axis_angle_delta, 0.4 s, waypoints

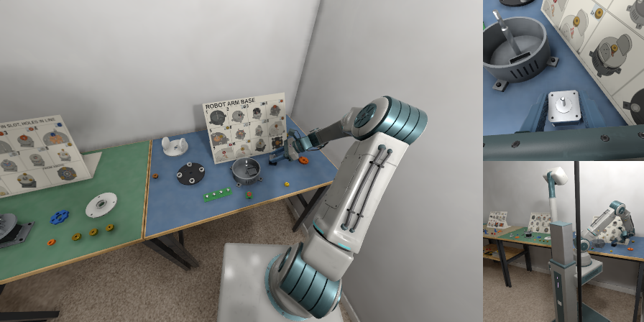R 574 9 46, 8 76 -65, 100 -9 1, 41. Base. Head 2 48. Camera 2 153 643, 67 2 -74, 4 -100 0

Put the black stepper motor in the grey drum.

position: -0.1 0.4 2.0; rotation: -0.01 0.02 1.00 1.9; gripper: 3.1
base: 0.0 0.0 0.0
head: 0.0 -0.2
